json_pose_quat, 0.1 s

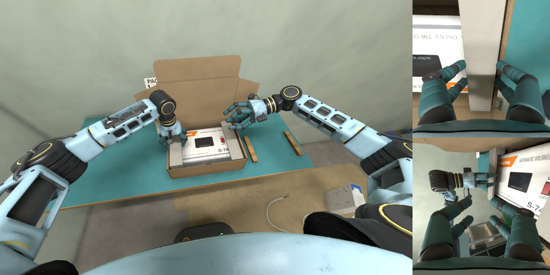R 479 -153 257, 0 94 -34, 0 -34 -94, 30, tips 19 -23 131, 19 23 131, -19 23 131, -19 -23 131. L 501 77 128, 0 -1 -100, -1 100 -1, 48, tips 19 31 131, 19 -33 131, -19 -33 131, -19 31 131. Base. Head -9 53. Camera 126 -7 641, 59 -9 -80, -15 -99 0
{"right": {"position": [0.479, -0.153, 0.257], "rotation": [0.574, -0.819, 0.000, 0.002], "gripper": 0.030, "thumb": [0.019, -0.023, 0.131], "index": [0.019, 0.023, 0.131], "middle": [-0.019, 0.023, 0.131], "ring": [-0.019, -0.023, 0.131]}, "left": {"position": [0.501, 0.077, 0.128], "rotation": [0.001, 0.007, -1.000, 0.003], "gripper": 0.048, "thumb": [0.019, 0.031, 0.131], "index": [0.019, -0.033, 0.131], "middle": [-0.019, -0.033, 0.131], "ring": [-0.019, 0.031, 0.131]}, "base": [0.000, 0.000, 0.000], "head": [-0.152, 0.928]}

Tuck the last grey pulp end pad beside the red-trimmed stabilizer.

{"right": {"index": [0.019, 0.022, 0.131], "middle": [-0.019, 0.023, 0.130], "ring": [-0.019, -0.022, 0.131]}, "left": {"position": [0.500, 0.076, 0.127], "rotation": [0.001, 0.006, -1.000, 0.004], "gripper": 0.034, "thumb": [0.019, 0.032, 0.131], "index": [0.019, -0.032, 0.131], "middle": [-0.019, -0.032, 0.131], "ring": [-0.019, 0.032, 0.131]}}
